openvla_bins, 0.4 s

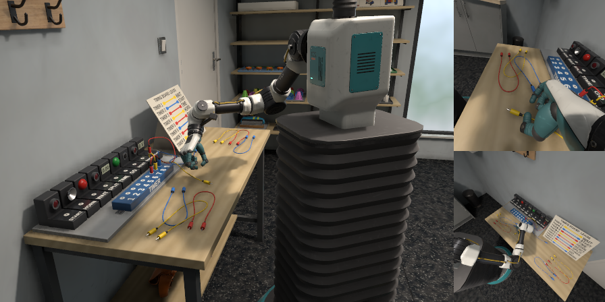R -102 69 1386, 36 93 6, -61 29 -74, 11, tips 18 29 107, 17 66 108, 6 44 74, -10 40 66, -22 39 59. Base. Camera 1307, -3 -94 -34

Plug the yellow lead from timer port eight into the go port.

142 155 126 128 128 128 31 128 128 128 128 128 128 128 128 128 128 128 128 128 128 128 128 128 128
